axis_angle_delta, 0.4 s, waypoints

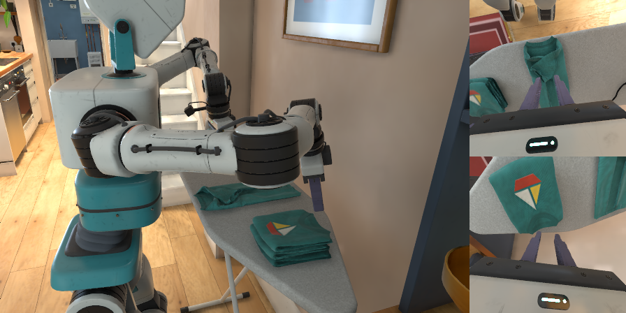R 528 -134 1001, 31 18 -94, 28 92 27, 36. L 337 126 997, 14 2 -99, -12 99 0, 35. Base. Camera 156 -852 1434, 19 91 -38, 98 -20 2

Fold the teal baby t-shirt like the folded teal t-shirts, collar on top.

right position: -7.3 5.0 -0.3; rotation: 0.14 0.58 -0.81 20.3; gripper: 3.9
left position: -1.9 1.7 -0.4; rotation: -0.06 0.09 -0.99 25.0; gripper: 3.6
base: 0.0 0.0 0.0
